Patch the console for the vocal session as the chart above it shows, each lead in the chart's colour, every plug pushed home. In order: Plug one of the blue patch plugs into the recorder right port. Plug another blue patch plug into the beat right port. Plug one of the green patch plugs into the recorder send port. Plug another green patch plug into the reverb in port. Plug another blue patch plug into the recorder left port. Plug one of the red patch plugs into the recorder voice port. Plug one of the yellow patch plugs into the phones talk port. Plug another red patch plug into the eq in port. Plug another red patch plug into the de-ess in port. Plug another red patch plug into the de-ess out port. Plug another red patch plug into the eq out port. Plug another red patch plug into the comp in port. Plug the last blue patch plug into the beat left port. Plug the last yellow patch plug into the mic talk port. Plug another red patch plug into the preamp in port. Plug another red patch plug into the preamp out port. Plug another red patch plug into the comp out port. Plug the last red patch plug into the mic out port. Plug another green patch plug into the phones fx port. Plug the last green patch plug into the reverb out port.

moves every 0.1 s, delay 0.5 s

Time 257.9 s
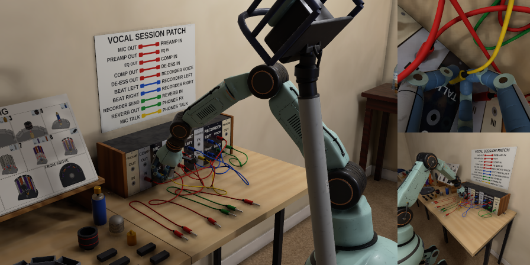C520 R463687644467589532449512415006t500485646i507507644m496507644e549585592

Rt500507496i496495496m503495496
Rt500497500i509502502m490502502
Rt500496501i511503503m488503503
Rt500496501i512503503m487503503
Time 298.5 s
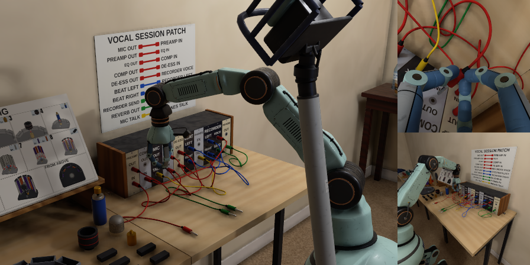C520 R463669624501600500449500414005t500485645i506506643m494506643e541592591

hold
hold
R499500501500500501500
R498500503501500501500
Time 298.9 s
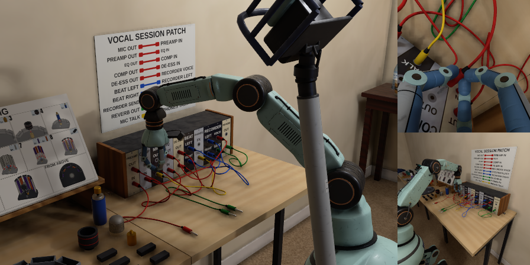C520 R460672626501600500451500413006t500484645i507505643m493505643e538595592

R497501504501501501500
R496501504501501501500
R496500504501500501500
R496500504
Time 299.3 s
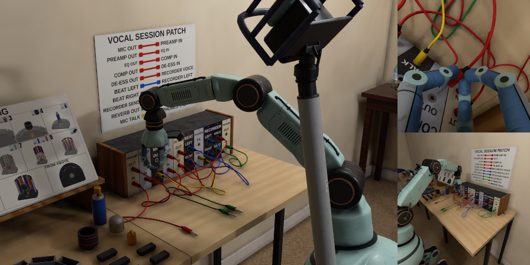C520 R460672626501600500451500413006t500484645i507506643m493505644e539595592

R496500504
R496500504501500501500
R496500504503500503500
R497499502503500504500t501528481i494483491
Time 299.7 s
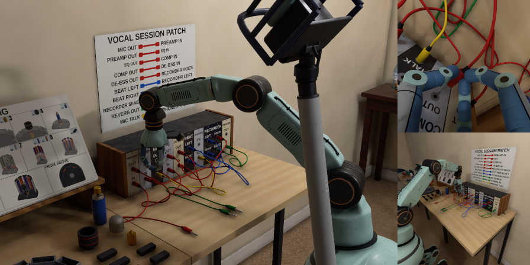C520 R459672628499600501450501413006t500484645i507506643m493505644e538596593

hold
hold
Rt501527483m503483493
R500500500
